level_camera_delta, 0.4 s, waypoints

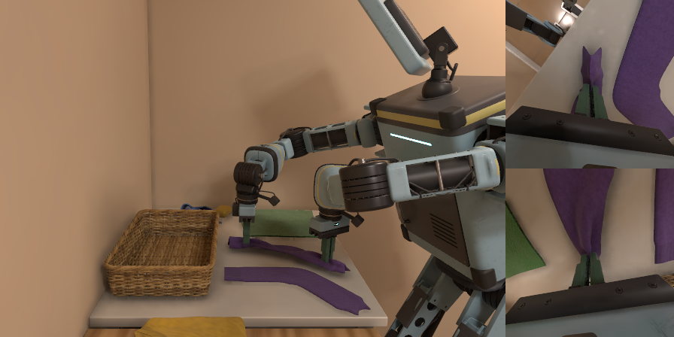R -4 501 1210, 0 100 0, -1 0 -100, 5. L 228 501 1093, 0 100 0, -83 0 -56, 5. Base. Camera 1337, 1 22 97, 100 -3 0

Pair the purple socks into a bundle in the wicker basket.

R500461428500498500495 L500462430500499499502 B500500500
